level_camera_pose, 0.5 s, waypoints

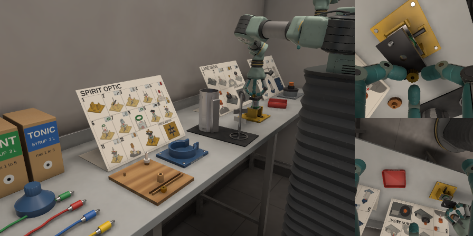R 737 87 1444, 0 100 0, -79 0 -61, 142, tips 0 -82 147, 71 41 147, -71 41 147. L 403 326 1347, -1 100 0, 74 0 -67, 24, tips 0 20 132, 17 -10 132, -18 -10 132. Base. Camera 458, 0 32 95, 100 1 0
R684522611500600500421500439142t500500500i500500500m500500500 L601581587499600500574500433024t500500500i500500500m500500500 B500500500

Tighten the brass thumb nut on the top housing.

L601581587500600500588500548024t500499500i500501500
